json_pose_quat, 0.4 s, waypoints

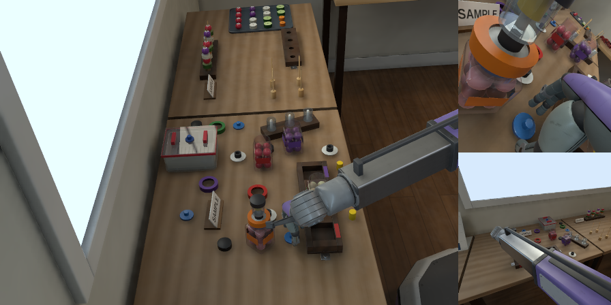R 744 -77 28, 0 0 -100, -23 -97 0, 48, tips 15 16 122, 24 81 123, 6 77 123, -9 31 78, -18 32 70. Base. Camera 1133 753 1071, -22 -74 -64, -93 35 -9
{"arm": {"position": [0.744, -0.077, 0.028], "rotation": [0.000, 0.993, -0.116, 0.000], "gripper": 0.048, "thumb": [0.015, 0.016, 0.122], "index": [0.024, 0.081, 0.123], "middle": [0.006, 0.077, 0.123], "ring": [-0.009, 0.031, 0.078], "little": [-0.018, 0.032, 0.070]}, "base": [0.000, 0.000, 0.000]}

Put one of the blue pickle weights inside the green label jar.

{"arm": {"position": [0.744, -0.077, 0.024], "gripper": 0.041, "thumb": [0.015, 0.019, 0.122], "middle": [0.006, 0.069, 0.123], "ring": [-0.009, 0.031, 0.077], "little": [-0.018, 0.032, 0.071]}}
